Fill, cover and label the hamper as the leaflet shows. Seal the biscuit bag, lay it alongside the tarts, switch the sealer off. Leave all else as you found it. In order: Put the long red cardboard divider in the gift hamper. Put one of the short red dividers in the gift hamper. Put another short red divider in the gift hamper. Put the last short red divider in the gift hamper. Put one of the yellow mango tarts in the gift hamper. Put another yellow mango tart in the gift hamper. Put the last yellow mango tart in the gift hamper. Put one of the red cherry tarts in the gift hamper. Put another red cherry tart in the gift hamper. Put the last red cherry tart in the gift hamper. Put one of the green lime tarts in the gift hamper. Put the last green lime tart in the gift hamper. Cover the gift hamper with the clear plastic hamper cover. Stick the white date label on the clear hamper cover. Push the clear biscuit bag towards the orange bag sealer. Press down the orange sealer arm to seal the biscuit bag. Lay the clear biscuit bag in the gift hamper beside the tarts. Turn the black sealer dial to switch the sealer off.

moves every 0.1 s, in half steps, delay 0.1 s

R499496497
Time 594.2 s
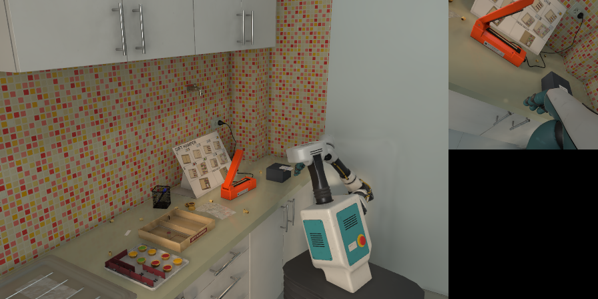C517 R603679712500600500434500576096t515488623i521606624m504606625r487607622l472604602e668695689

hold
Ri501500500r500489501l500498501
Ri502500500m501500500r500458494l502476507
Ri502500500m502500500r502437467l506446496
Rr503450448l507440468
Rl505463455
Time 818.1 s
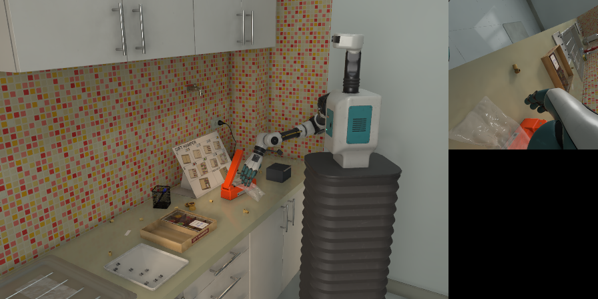C517 R535687729477595522457511410096t515487623i521608623m504606625r488606621l472604602e630623760

R467450484505548498500t500503501i500494502m500495500r500495500
R463446485505554498500m500495500r500495500
R458444486505556498500t500502501i500493501m500495500r500495500
R453444490505556498500t500504501m500495500r500495500l500503498
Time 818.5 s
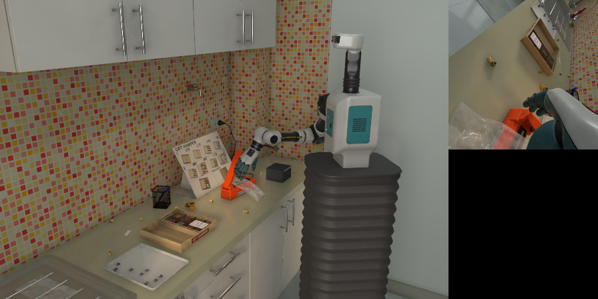C517 R528677727488594531429514431095t515490624i521600626m504600625r488600622l472603603e625638748

R449446495508558496500t500507501i500496500m500495500r500495500
R449448501508558496500i500497499m500495500r500495500l500503498
R450448504506558496500t500504500i500496500m500495500r500495500
R452448509506558496500t500503500i500496500m500495500r500495500
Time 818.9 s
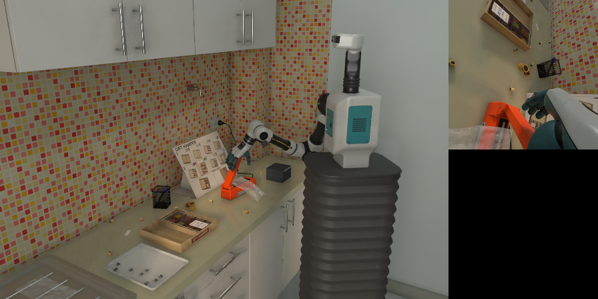C517 R519666728504593536408518465082t515498625i521594625m504594625r488594622l472606601e607654725

R457446513508556496500t500503500i500495500m500495500r500495500
R461444516508556496500t500503500i500496500m500495500r500495500
R464444519508556496500t500503500i500495500m500495500r500495500
R473452518506550496500t500503500i500495500m500495500r500495500
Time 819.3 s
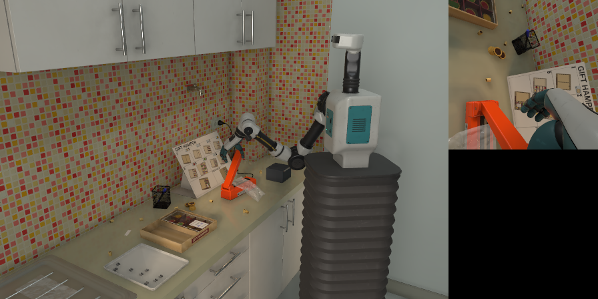C517 R511656731521592534402521503072t515501625i520589625m504587625r488587622l472607600e587653710

R484466516505542498500t500503500i501495500m500495500r500495500
R497494514504524499500t500503500i501495500m500495500r500495500
R506516513503510499500t500503500i500495500m500495500r500495500
R510518508t500503500i500495500m500495500r500495500
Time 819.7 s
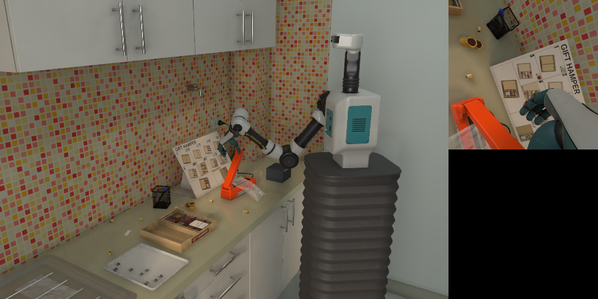C517 R510655734529591531405522523061t515505625i521581625m504580625r488580622l472607600e582650707

Rt500503500i500495500m500495500r500495500
R503498499t500503500i500495500m500495500r500495500
Rt500503500i500495500m499495500r500495500
Rt500503500i500495500m499495500r500495500
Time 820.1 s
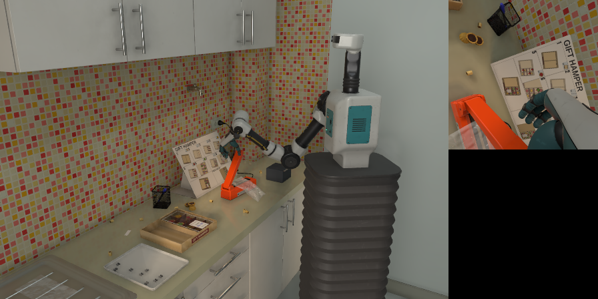C517 R510655735529591531405522523052t515508625i521576625m504575625r488574622l472607600e583651708

Rt500503500i500495500m500495500r500495500
Rt500504500i500495500m500495500r500495500
Ri500495500m500495500r500495500
R503496499t500504500i500495500m500495500r500495500
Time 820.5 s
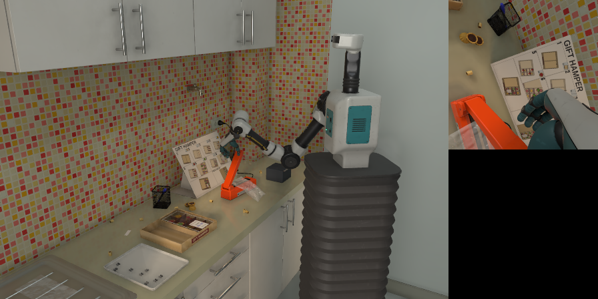C517 R510655735529591531405522523042t515512625i521569625m504568625r488568622l472607600e583651708

Rt499504500i500495500m500495500r500495500
Rt499504500i500495500m500495500r500495500
R503496497t500505500i500495500m500495500r500495500
Rt500505500i500495500m500495500r500495500
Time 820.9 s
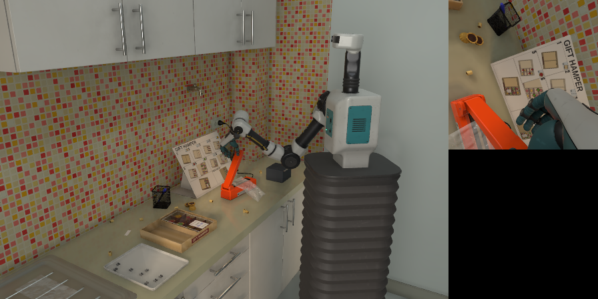C517 R511655735529591531405522523030t515517625i521563626m504562625r488562622l472607600e583651708

Rt500506500i500495500m500495500r500495500
Rt500506500i500494500m500495500
Rt500506500i500496500m500497500
Rt500506500
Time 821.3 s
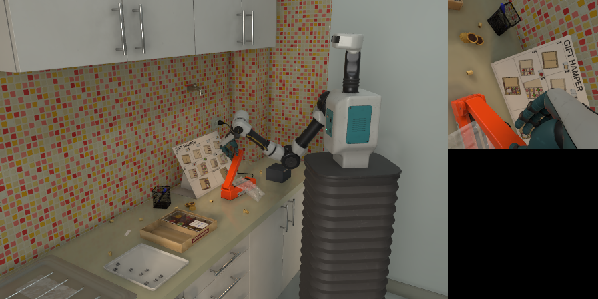C517 R511655735529591531405522523017t515524625i521556626m504556625r488557622l472607600e583651708

Rt500506500
Rt500506500
Rt500506500
Rt500506500
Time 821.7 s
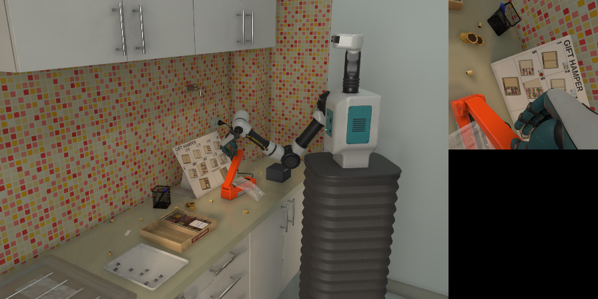C517 R511655735529591531405522523010t515532625i521556626m504556625r488557622l472607600e583651708

R503498499499500502500t500506500
R515504512496500505500t500503499i500499500m500499500
R530510529492500510500t500503500i500500499m500500499l498488506
R545522547489500513500t500501500i500500499m500501500l500453509
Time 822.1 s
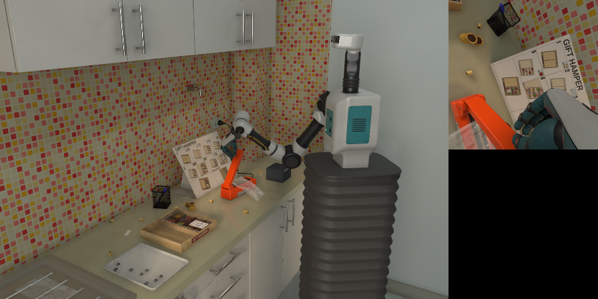C517 R513656737526592529405519523004t515537624i521555625m504555625r488557622l471604602e588651714

R553532554487500514500i500501500m500501500
R552540552484500516500l502476502
R547544548482500515500l502491499
R541548542483500513500
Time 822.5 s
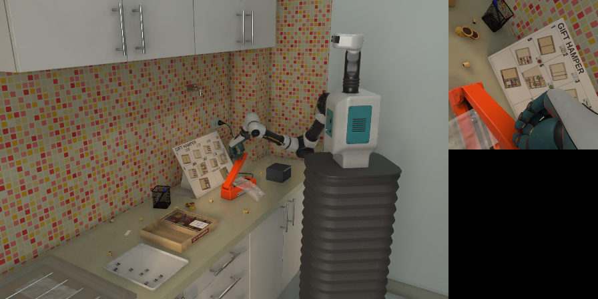C517 R522665748516597520403512521003t516538624i521556625m504556625r488557622l471562610e613641744

R536554536483500513500t499499500
R531558532483500513500t498499500m500499500
R525556526485500512500
R518552521486500510500t499498500
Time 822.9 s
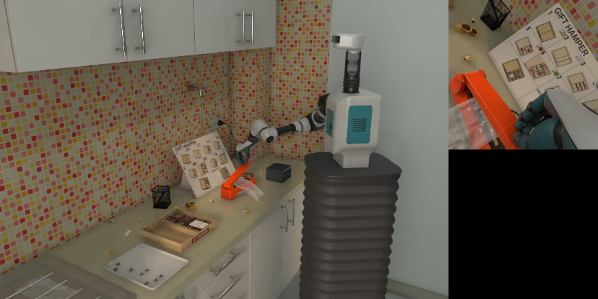C517 R528675754508599509402506519002t515539624i521556625m504556625r488557622l472558609e626613765

R514548515488500511500
R511542512490500509500
R507532509494502506500m500501501
R504522506497502503500
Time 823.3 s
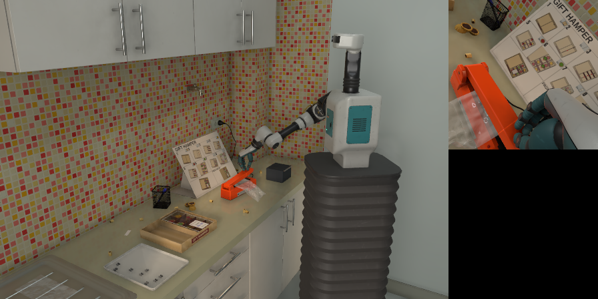C517 R530684757502600502402501519003t514538624i521556625m504555625r488557622l472558609e629610766

R503516503497500503500t500498501m500501500
R503514503t500498501
R503516503497500503500
R503520503497500503500
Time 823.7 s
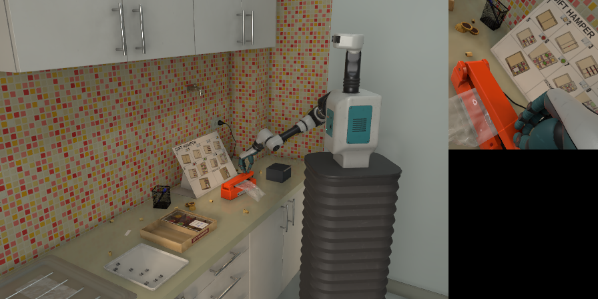C517 R531687757500600500402500519003t515539624i521556625m504556625r488557622l472558609e631613764

R503522503496500505500t500497501
R505524504
R505526504497502501500t502498501
hold
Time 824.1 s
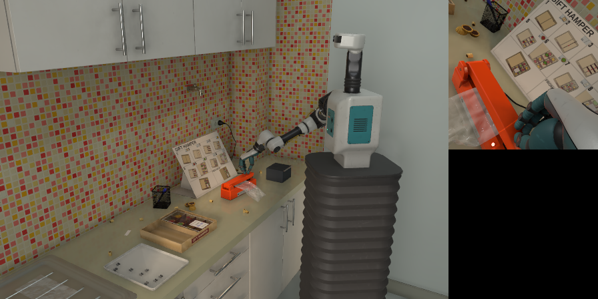C517 R531688757497600498402498519001t513540624i521556625m504556625r488557622l472558609e632615763

Rt503495501
hold
Rt503495502
Rt502497501
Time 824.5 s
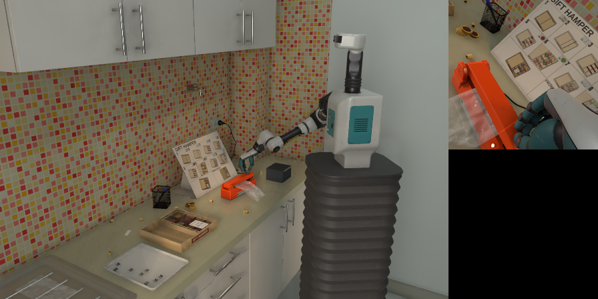C517 R531688757497600497402498518002t514538623i521555625m504555625r488557622l472558609e632615763

Rt502505499i500497499m500499500
Rt502512496i499494498m500497499
Rt502514495i499493497m500497499
Rt502511496
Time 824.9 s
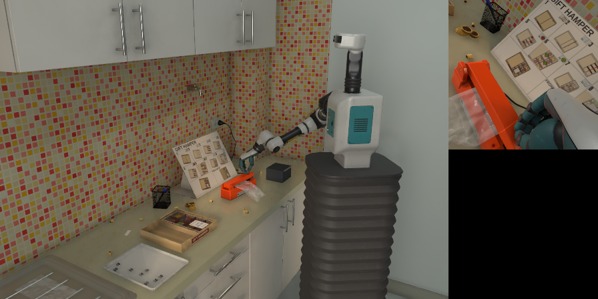C517 R531688757497600497402497519000t514544622i520552624m504552623r488557622l472558609e632615763

hold
R507520505
R507518505i500496499
hold
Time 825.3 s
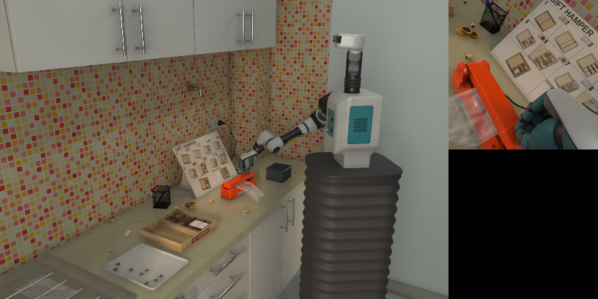C517 R531688757496600497402497519000t514545621i520552623m504552623r488557622l472558609e632615763

R505516504
hold
Rt503508497
hold
Rt502507498
Rt502506498i500497499
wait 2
Rm500501501
hold
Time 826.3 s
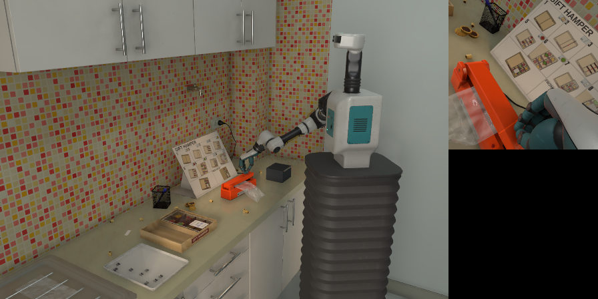C517 R531688757496600497402497519000t514545621i521552623m504552623r488557622l472558609e632615763

R506514502
hold
R506516502
hold
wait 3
